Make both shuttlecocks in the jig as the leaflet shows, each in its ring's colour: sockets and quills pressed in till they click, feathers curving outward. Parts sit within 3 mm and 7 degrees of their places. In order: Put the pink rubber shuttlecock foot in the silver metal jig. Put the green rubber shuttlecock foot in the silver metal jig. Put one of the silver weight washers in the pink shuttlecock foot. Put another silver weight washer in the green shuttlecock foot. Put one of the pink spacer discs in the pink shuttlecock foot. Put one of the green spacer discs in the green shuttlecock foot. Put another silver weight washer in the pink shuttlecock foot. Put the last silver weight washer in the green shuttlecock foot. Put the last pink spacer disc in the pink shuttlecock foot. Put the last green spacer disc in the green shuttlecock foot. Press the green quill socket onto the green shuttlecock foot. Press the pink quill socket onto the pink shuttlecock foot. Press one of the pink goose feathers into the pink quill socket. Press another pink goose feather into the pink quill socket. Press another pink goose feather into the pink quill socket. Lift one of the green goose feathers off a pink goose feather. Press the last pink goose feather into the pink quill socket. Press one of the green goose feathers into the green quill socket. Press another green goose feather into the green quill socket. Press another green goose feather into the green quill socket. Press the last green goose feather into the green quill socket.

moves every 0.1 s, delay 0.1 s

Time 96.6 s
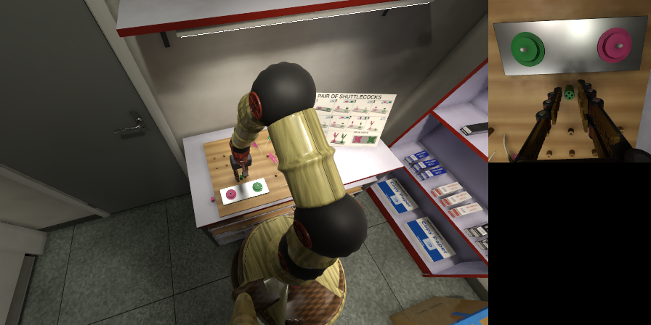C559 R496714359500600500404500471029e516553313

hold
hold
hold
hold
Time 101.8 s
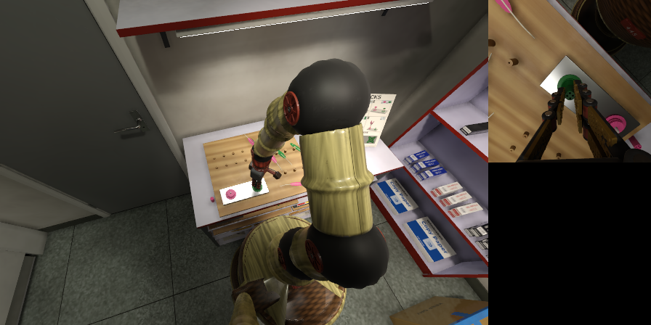C559 R517708346500600500452500412016e528545301

hold
hold
hold
R501497500
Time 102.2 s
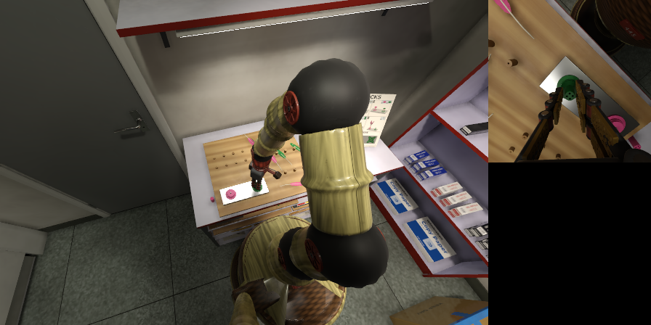C559 R517708346501600500452500412026e528545301

R501492499
R498485498501501501503
R490476496
R478473493500503500500
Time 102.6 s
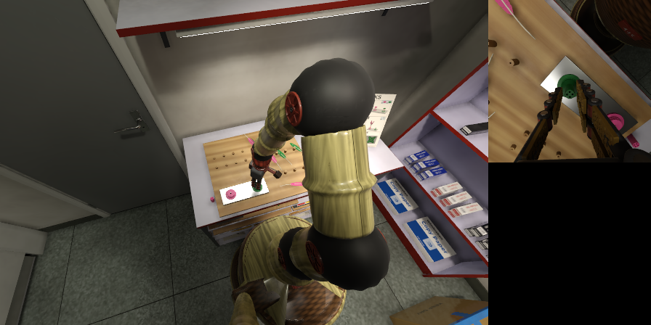C559 R516704345500600500451500413026e529542295

R462474490500505500500
R451481485499506500500
R445487484499507500500
R446494484499507501500
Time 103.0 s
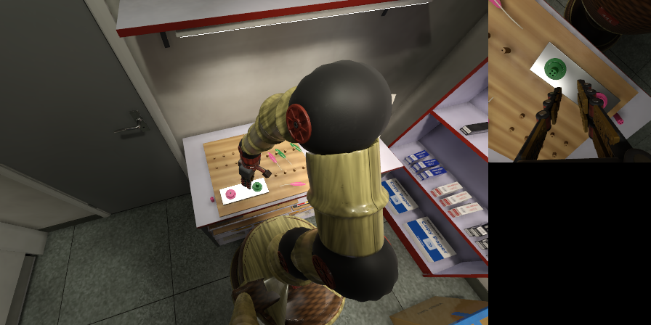C559 R500695341501600501445501416029e524539288

R449499486500506501500
R451504485499506502500
R448510484499507502500
R448516484499507502500
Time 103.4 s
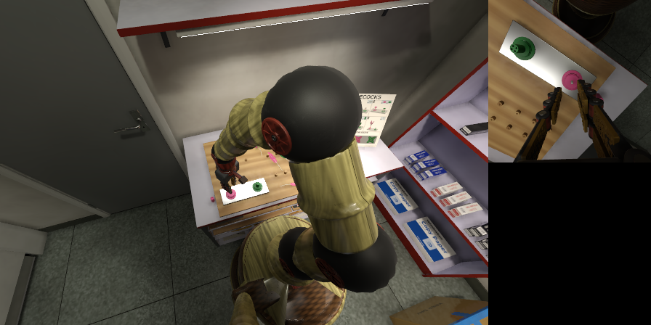C559 R479695335501600501438501422029e514541289

R454522486500506501500
R466524489500505501500
R480523494
R492519497499501502500
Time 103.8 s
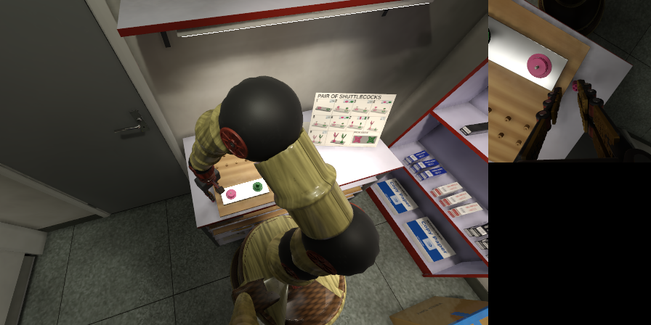C559 R462704330502600501432502427029e503547293

R499513498
R500506499
R501502499
hold
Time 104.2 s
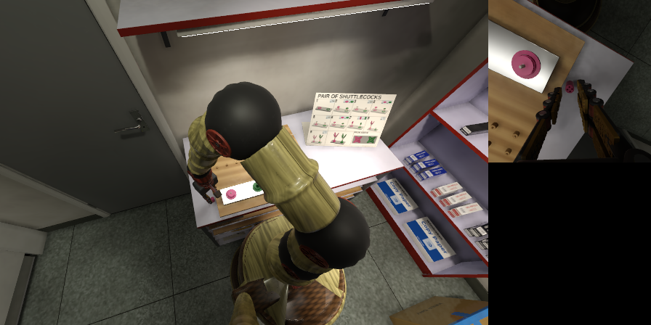C559 R460710330500600500432500427029e500550295

hold
hold
R501503500
R501508500
R501513500
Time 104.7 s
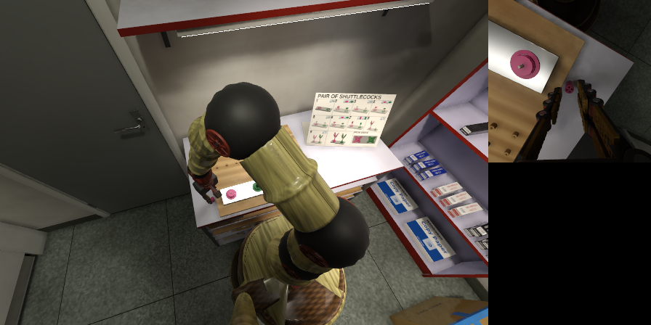C559 R460711330500600500432500427029e499551297

R501515500
R501512499
R502506499
hold
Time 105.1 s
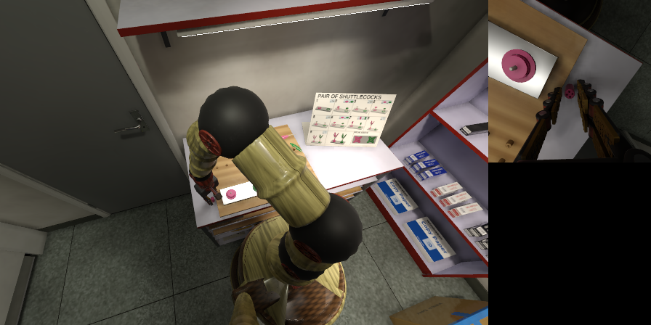C559 R461717330500600500432500427029e496554299

R502499499
hold
R501499499500500500479
hold
hold
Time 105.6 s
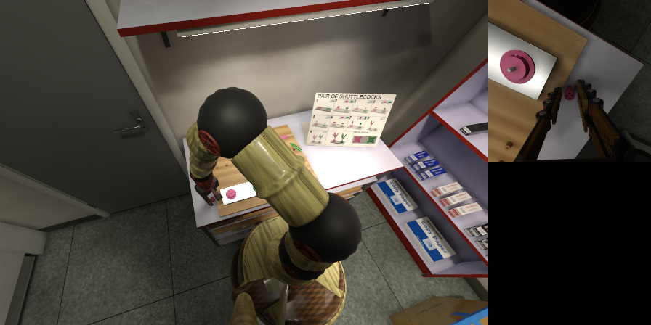C559 R461717330500600500432500427029e496554299

hold
hold
hold
R501498500
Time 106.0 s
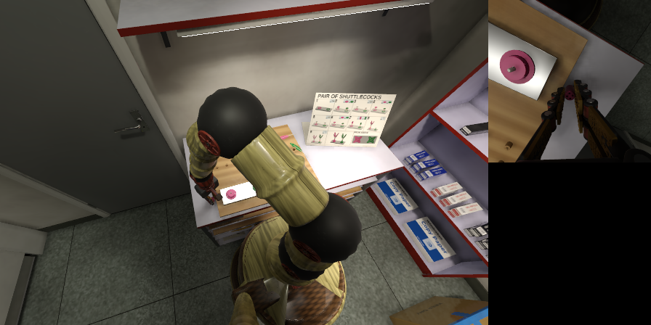C559 R461717330500600500432500427016e496554299

hold
hold
hold
R501498499
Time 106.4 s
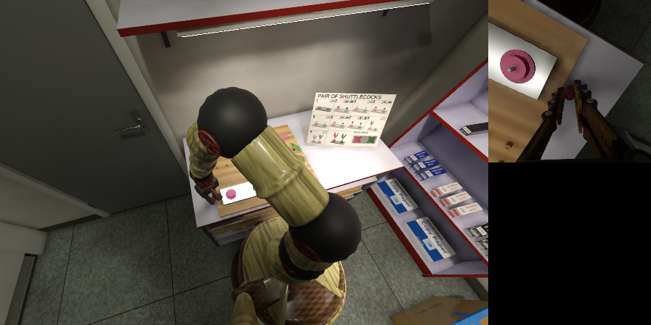C559 R461717330500600500432500427016e496554299

R501496499
R502491500
R504486501
R510482502500498500500
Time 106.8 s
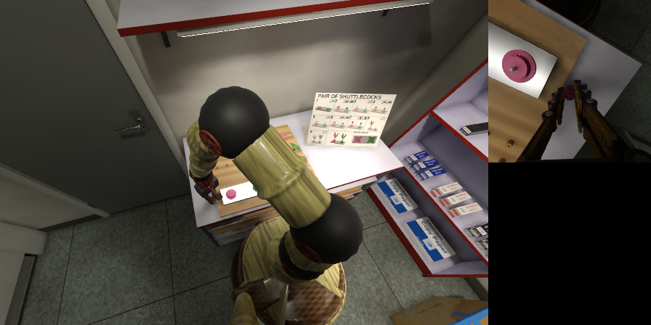C559 R461714330500600500432500427016e498552298

R519479504500496500500
R528477506500495500500
R536477508500493500500
R538479508500492500500
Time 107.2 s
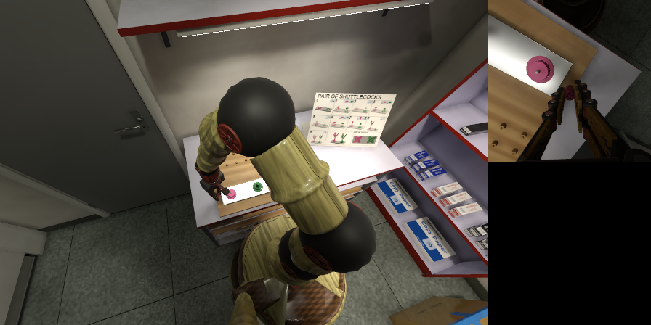C559 R471706333499600500437500422016e508546295

R535483508500493499500
R528489507501494499500
R519496505501496499500
R511501502500497499500
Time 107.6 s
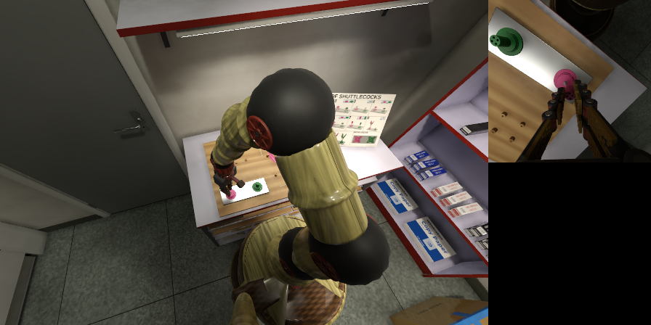C559 R482702336499600500444500417016e515543293

R506504501500499499500
R503503500
hold
hold
